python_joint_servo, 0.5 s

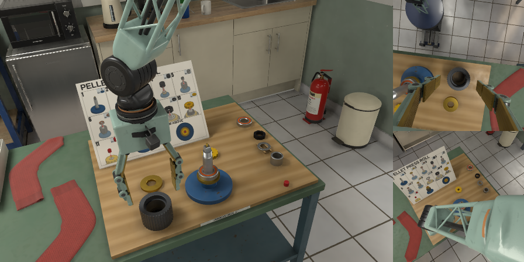R joints -39 52 94 0 34 40, 678 533 134, 0 0 -100, 1 100 0, 116. Torso joints 262. Camera 84 617 719, 77 -28 -57, -38 -92 -5
arm.servo_j([-0.689, 0.905, 1.640, -0.003, 0.599, 0.702])
arm.gripper.move(0.116)
torso.move(0.262)

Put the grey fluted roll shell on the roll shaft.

arm.servo_j([-0.689, 0.956, 1.638, -0.001, 0.550, 0.701])
